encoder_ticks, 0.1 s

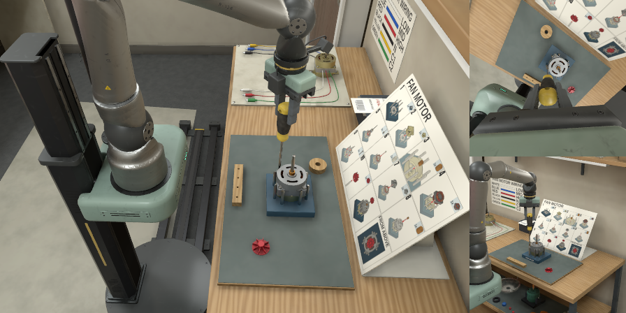R joints -73 -7 -71 113 -7 69 -34, 414 -18 262, 0 0 -100, 62 -79 0, 31. Torso joints 470. Base. Camera 342 -717 802, -5 72 -69, 100 5 -2
1214,1972,1236,3336,1971,2833,1666,31,470,0,0,2048

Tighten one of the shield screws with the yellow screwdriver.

1143,1930,1196,3339,1926,2839,1408,22,470,0,0,2048
